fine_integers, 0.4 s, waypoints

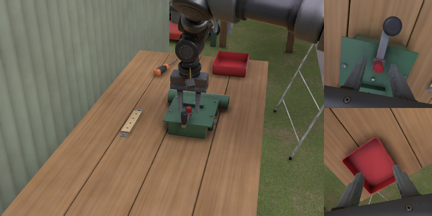R 590 -483 182, 0 0 -100, 98 -19 0, 54. L 536 30 94, 1 -5 -100, 99 17 0, 42. Base. Camera 144 1074 721, 37 -79 -49, -91 -42 -1
58972,-48328,18177,-24211,-20013,4,5354,53558,3033,9370,20043,23688,-470,4200,0,0,0

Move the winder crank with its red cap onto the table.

58974,-48324,18180,-24211,-20009,8,5354,53602,3017,8264,20037,23678,-452,4200,-2,0,-1
